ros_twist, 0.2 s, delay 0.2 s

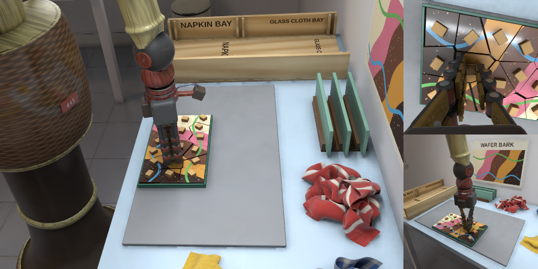R 486 4 46, 0 0 -100, -57 82 0, 13. Camera 970 -654 768, -40 66 -64, 89 45 -9

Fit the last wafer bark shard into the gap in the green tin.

twist: {linear: {x: 0.000, y: 0.000, z: -0.002}, angular: {x: 0.00, y: 0.00, z: 0.00}}
gripper: {position: 0.028}
